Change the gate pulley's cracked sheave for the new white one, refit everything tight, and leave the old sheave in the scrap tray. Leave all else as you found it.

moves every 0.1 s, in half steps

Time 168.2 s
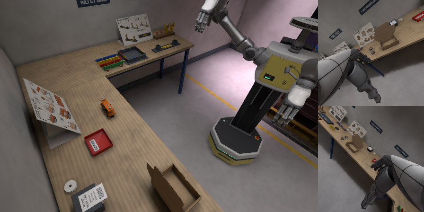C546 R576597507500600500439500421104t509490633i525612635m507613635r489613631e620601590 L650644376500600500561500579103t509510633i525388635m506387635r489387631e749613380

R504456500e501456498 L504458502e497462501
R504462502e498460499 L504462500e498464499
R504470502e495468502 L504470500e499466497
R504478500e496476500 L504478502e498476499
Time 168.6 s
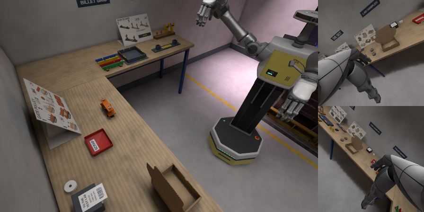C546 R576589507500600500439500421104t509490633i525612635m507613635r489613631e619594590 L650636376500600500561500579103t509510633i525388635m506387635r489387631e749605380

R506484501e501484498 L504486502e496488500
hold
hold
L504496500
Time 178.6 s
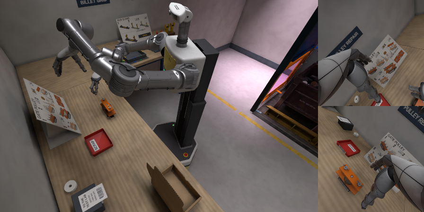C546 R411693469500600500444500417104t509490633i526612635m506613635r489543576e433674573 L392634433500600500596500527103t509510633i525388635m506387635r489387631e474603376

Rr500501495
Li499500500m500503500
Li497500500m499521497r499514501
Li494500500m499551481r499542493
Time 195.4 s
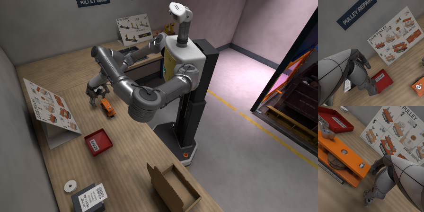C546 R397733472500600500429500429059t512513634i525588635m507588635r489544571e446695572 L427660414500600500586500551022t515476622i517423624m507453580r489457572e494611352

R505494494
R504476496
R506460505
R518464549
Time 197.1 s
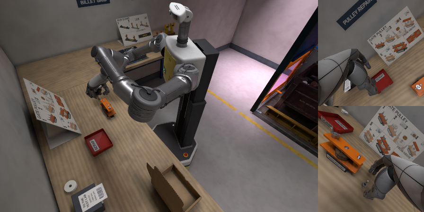C546 R402726484500600500429500429059t512513634i525588635m507588635r489544571e449691584 L427661414500600500586500551022t515476622i517423624m507453580r489457572e494611352

R502470501
R503440499
R506420487
R511418470500498500500
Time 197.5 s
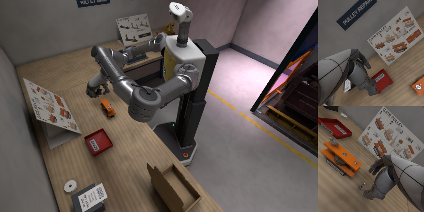C546 R402715483500600500429500429059t512513634i525588635m507588635r489544571e445687583 L427660414500600500586500551022t515476622i517423624m507453580r489457572e494611352

R520444434500492500500
R529476403500488500500
R535492386500486500500e465502400
R537496382500486500500
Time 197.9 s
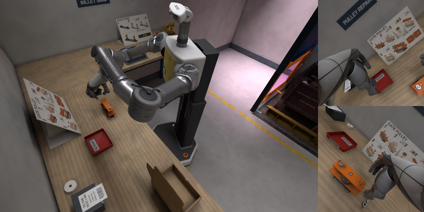C546 R407708464500600500435500424059t512513634i525588635m507588635r489544571e437685566 L427661414500600500586500551022t515476622i517423624m507453580r489457572e494611352

R537496382498486499500
R537498386497486501500
R531508402497488501500
R524522425497492501500
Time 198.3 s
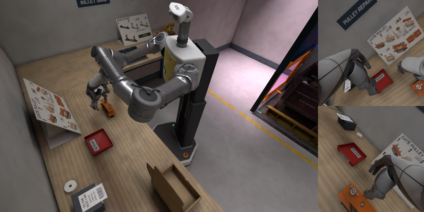C546 R414708439501600500443501418059t512513634i525588635m507588635r489544571e433685544 L427661413500600500586500551022t515476622i517423624m507453580r489457572e494611352

R513536460497496501500
R505542489
R503528504
hold
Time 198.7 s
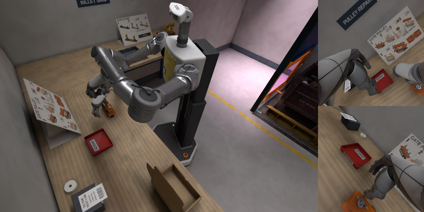C546 R416716433500600500445500417059t512513634i525588635m507588635r489544571e435689540 L427661413500600500586500551022t515476622i517423624m507453580r489457572e494611352

hold
hold
hold
hold
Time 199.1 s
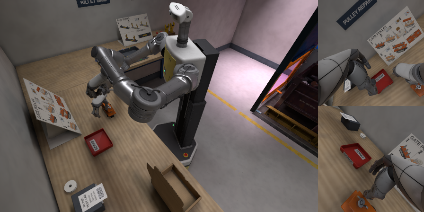C546 R416716433500600499445500417059t512513634i525588635m507588635r489544571e435689540 L427661413500600500586500551022t515476622i517423624m507453580r489457572e494611352

R498498504
hold
hold
hold
R521498495
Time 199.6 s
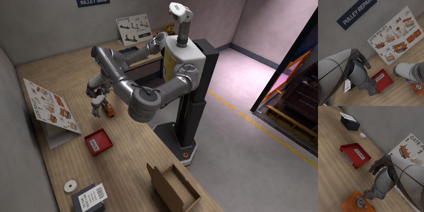C546 R415716433500600499445500417059t512513634i525588635m507588635r489544571e435689540 L427661413500600500586500551022t515476622i517423624m507453580r489457572e494611352

R538498490
R538498499
R532500512
R524500523
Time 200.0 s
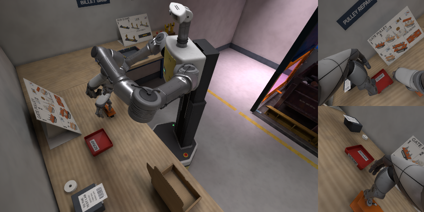C546 R422716432500600499445499417057t513515634i525588635m507588635r489544571e437691539 L427661413500600501586500551022t515476622i517423624m507453580r489457572e494611352

R518500531
R503498539e496496534
R486498542t499496499
R462498528t499495499
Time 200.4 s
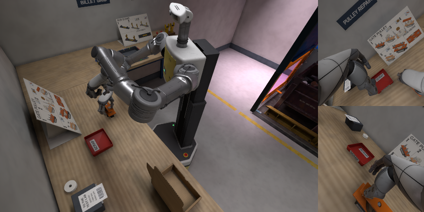C546 R424716440500600499444499417058t513514634i525588635m507588635r489544571e437692546 L428661413500600501586500551022t515476622i517423624m507453580r489457572e495611352

R441498506
R454498472
R480496445
R523496449t501505501
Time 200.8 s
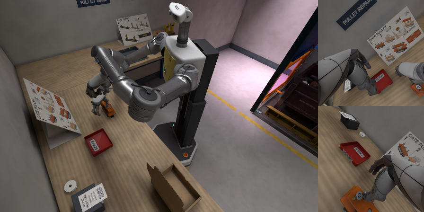C546 R415716435501600500444500417065t511507633i525588635m507588635r489544571e435689542 L427661414500600500586500551022t515476622i517423624m507453580r489457572e494611352

R555496474t501507501
R559496516t501507501
R542498550t501503500
R499498560500500500500
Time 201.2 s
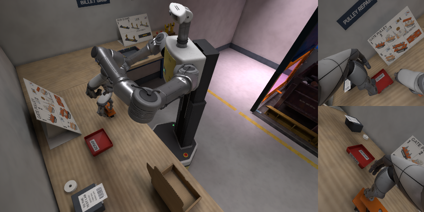C546 R425715436500600499445499417054t513518634i525588635m507588635r489544571e437692543 L427661413500600501586500551022t515476622i517423624m507453580r489457572e495611352

R461498547t499496500
R441500511t499496500
R445500470
R482498446
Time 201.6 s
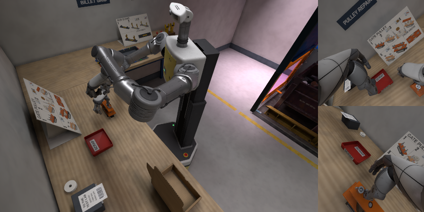C546 R415715439501600500445500417062t512510634i525588635m507588635r489544571e435689545 L427660414500600500586500551022t515476622i517423624m507453580r489457572e494611352

R523496445
R553494475t501504500e504504475
R563494513t501505500
R539498547
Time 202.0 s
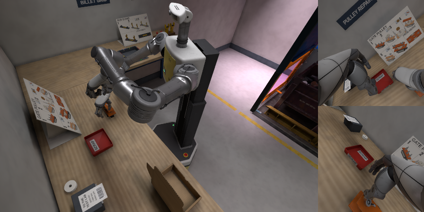C546 R423715433500600500445500417056t513516634i525588635m507588635r489544571e436690540 L427661413500600501586500551022t515476622i517423624m507453580r489457572e494611352

R501500561
R462500544t499496500
R436500515t499495500
R447500476t500499500
